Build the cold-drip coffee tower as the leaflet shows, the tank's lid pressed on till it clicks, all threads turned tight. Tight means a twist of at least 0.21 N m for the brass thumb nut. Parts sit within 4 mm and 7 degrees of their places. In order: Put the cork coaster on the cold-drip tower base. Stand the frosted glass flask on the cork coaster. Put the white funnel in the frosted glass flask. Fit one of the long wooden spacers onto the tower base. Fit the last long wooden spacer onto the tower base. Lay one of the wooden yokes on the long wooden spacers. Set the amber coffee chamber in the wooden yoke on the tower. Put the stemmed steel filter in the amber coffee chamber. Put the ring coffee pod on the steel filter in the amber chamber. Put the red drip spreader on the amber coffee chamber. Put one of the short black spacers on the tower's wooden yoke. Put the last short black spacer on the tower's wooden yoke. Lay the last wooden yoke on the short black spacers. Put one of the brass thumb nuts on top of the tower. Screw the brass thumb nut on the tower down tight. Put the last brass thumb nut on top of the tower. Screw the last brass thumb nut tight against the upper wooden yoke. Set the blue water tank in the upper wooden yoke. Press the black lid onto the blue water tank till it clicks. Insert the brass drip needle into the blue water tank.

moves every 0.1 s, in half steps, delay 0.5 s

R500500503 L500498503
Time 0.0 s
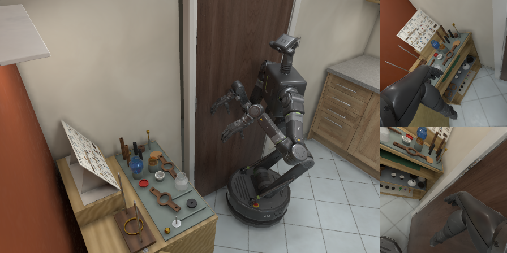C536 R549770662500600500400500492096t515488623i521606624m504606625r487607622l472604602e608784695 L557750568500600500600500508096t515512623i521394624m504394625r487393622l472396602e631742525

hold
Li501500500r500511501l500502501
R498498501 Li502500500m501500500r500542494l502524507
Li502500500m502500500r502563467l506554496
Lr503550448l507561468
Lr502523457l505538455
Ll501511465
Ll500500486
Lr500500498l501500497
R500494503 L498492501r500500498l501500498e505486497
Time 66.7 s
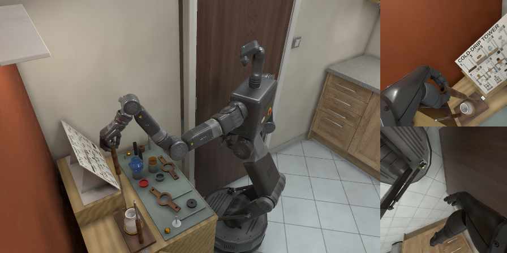C536 R585831641591542492467580550096t515488623i521606624m504606625r487607622l472604602e625774635 L412695482501600498591500542015t515469624i524440625m506439625r490457556l478458551e479708498

L500508503
L500522503
L500546503
L500562503
L500564503
L501554502504500502500
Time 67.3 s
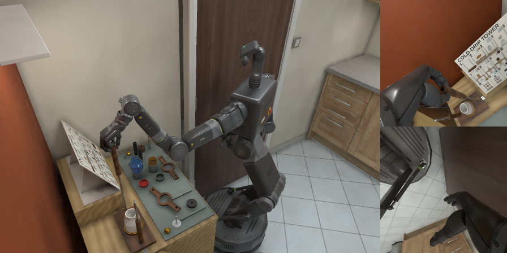C536 R585831641591542492467580550096t515488623i521606624m504606625r487607622l472604602e625774635 L412696482501600498591500542015t515469624i524440625m506439625r490457556l478458551e479709498

L501554502513500505500
L503558500523500511500
L503570498530500515500
L504580495536500516500
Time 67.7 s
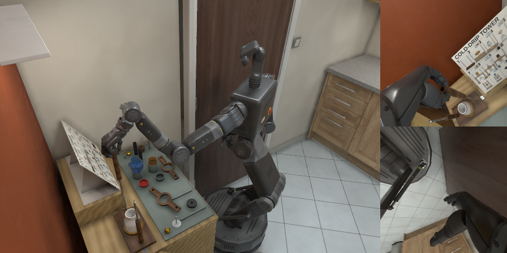C536 R585831641591542492467580550096t515488623i521606624m504606625r487607622l472604602e625774635 L412705482501600498591500542015t515469624i524440625m506439625r490457556l478458551e481716497

L504586495538500515500
L502586496538500515500
L503584498536500516500
L503578498533500516500
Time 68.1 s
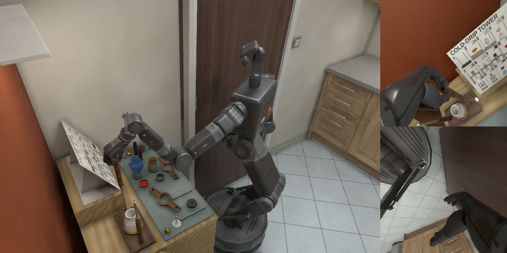C536 R585831641591542492467580550096t515488623i521606624m504606625r487607622l472604602e625774635 L412717482496600508591500542015t515469624i524440626m506439625r490457556l478458551e484726499

L502566499525500511500
L500554500516500508500
L500558503
L500572503
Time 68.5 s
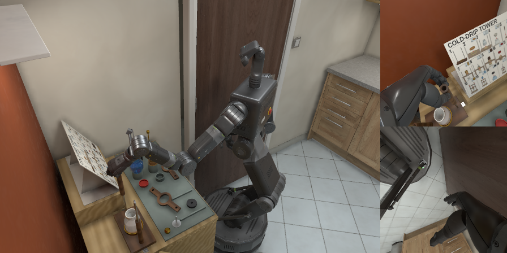C536 R585831641591542492467580550096t515488623i521606624m504606625r487607622l472604602e625774635 L412733481485593533591500542015t515470624i524440625m506439625r490457556l478458551e489740505

L500590503
L500596503
L500582503
L500560503
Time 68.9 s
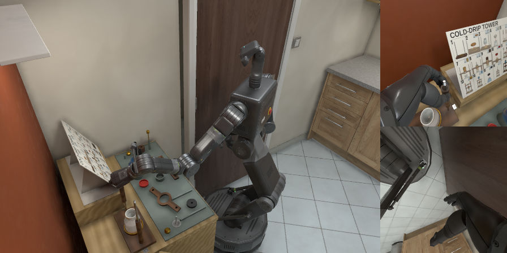C536 R585831641591542492467580550096t515488623i521606624m504606625r487607622l472604602e625774635 L413746481478585547591500541015t515470624i524440625m506439625r490457556l478458551e493748510

L500538503
L500524503
L500510503
hold
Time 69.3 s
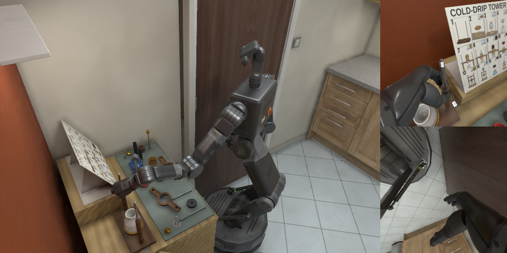C536 R585831641591542492467580550096t515488623i521606624m504606625r487607622l472604602e625774635 L413763481478585547591500541015t515470624i524440625m506439625r490457556l478458551e498754514

hold
L498500504502500499500t500491498i499504499m500504499
L498498504t500501500i500501500m500501500
Li500499500m500499500
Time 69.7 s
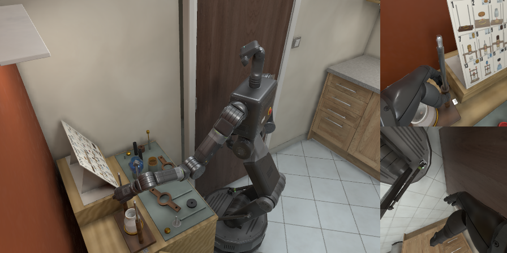C536 R585831641591542492467580550096t515488623i521606624m504606625r487607622l472604602e625774635 L413771481478585547591501541015t516470624i524440625m506439625r490457556l478458551e500757515

L500496503t500501500i500498500m500498500
L500486503t500501500i500497500m500497500
L501474502t500502500i500497500m500497500
L503464498t500507500i500490500m500492500r500501502l501502502
L506462488t500509500i500487500m500489500r500502506l500501503
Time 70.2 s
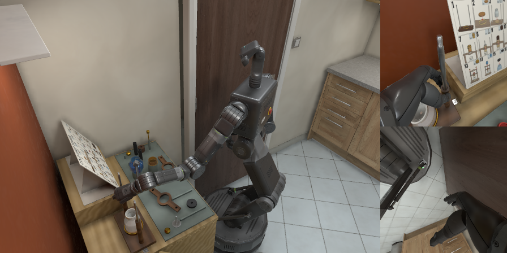C536 R585831641591542492467580550096t515488623i521606624m504606625r487607622l472604602e625774635 L413771481478585548591500542017t516471625i524440626m506439625r490457556l478458551e500757515

L514468471r500501505l501502506
L519472457t500499500i500499500m500500501r500501503l500501504
L518472463t500502500i500498500m500497501r500500502
L512466482t500508500i500492500m500492500r500500502l500500502
